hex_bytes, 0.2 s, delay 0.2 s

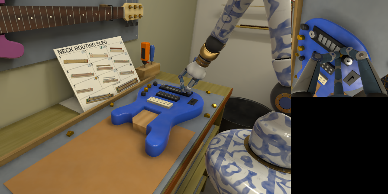R 193 377 836, -35 91 23, 74 42 -53, 10, tips 0 -7 143, 16 2 146, -15 3 147. Base. Camera 459, 1 45 89, 100 -3 0

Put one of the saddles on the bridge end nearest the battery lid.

800800800800800800BF080078A80D88584F81978084E81E800800800
